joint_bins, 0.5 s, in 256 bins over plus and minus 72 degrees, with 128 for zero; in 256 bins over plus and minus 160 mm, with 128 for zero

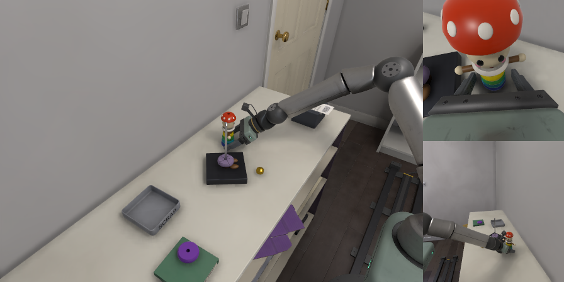R joints 45 54 48 96 28 8 -83, 730 -23 18, 67 42 -62, 53 -85 0, 80. Torso joints 400. Camera 243 680 701, 49 -60 -63, -79 -62 -2

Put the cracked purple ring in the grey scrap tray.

140 119 134 139 128 131 128 186 128
